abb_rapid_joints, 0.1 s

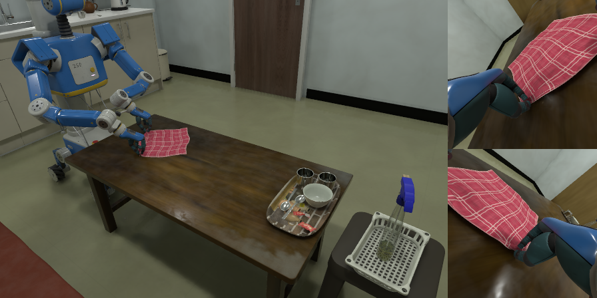R joints 45 38 -39 67 66 -52 -17, 701 -184 14, 3 2 -100, 79 61 3, 0, tips 16 39 123, 17 55 124, 7 45 62. L joints 48 13 -59 88 9 -107 100, 561 -2 14, 3 3 -100, -79 -61 -4, 0, tips 16 -39 122, 17 -54 123, 7 -45 63. Torso joints 303. Base. Camera 1740 -977 768, -48 70 -52, 84 55 -4
T_ROB_R: MoveAbsJ [45.5,38.0,-38.8,67.1,66.1,-51.7,-16.9], vmax, fine, tool0;
T_ROB_R: g_MoveTo 0.0;
T_ROB_R: Set_thumb [15.9,38.8,122.6];
T_ROB_R: Set_index [16.8,54.6,124.0];
T_ROB_R: Set_middle [6.5,45.1,62.4];
T_ROB_L: MoveAbsJ [48.3,13.1,-58.6,87.6,9.0,-107.3,99.7], vmax, fine, tool0;
T_ROB_L: g_MoveTo 0.0;
T_ROB_L: Set_thumb [16.2,-39.1,121.9];
T_ROB_L: Set_index [17.2,-54.3,122.9];
T_ROB_L: Set_middle [6.5,-44.6,62.9];
Set_torso [303.3];
Set_base [0.0,0.0,0.0];

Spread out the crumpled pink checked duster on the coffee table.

T_ROB_R: MoveAbsJ [45.8,38.8,-38.5,68.7,66.0,-52.8,-15.8], vmax, fine, tool0;
T_ROB_R: Set_thumb [15.9,43.9,121.5];
T_ROB_R: Set_index [17.4,50.2,122.6];
T_ROB_R: Set_middle [6.5,45.2,62.4];
T_ROB_L: MoveAbsJ [48.9,13.3,-57.8,88.8,9.4,-108.8,99.1], vmax, fine, tool0;
T_ROB_L: Set_thumb [16.1,-41.1,121.1];
T_ROB_L: Set_index [17.5,-52.1,122.0];
T_ROB_L: Set_middle [6.5,-44.7,62.8];
Set_base [0.0,0.1,0.0];
